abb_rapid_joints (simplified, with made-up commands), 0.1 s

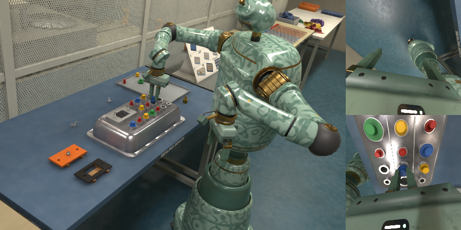R joints 92 43 -95 118 -128 102 -12, 402 -164 129, -1 0 -100, 83 -56 -1, 16. L joints 136 94 -121 136 136 -122 85, 294 383 211, 0 0 -100, 0 -100 0, 110. Torso joints 367. Base. Camera 729 1237 839, -26 -84 -48, -97 21 15
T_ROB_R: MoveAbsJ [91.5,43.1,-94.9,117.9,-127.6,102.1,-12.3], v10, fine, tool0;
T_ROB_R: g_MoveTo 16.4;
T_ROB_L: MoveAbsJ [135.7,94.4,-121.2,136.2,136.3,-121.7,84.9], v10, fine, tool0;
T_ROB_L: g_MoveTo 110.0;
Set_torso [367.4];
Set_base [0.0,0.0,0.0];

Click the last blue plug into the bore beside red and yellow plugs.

T_ROB_R: MoveAbsJ [91.4,43.2,-95.0,117.9,-127.7,101.9,-12.3], v10, fine, tool0;
T_ROB_R: g_MoveTo 0.5;
Set_base [0.1,0.0,0.0];
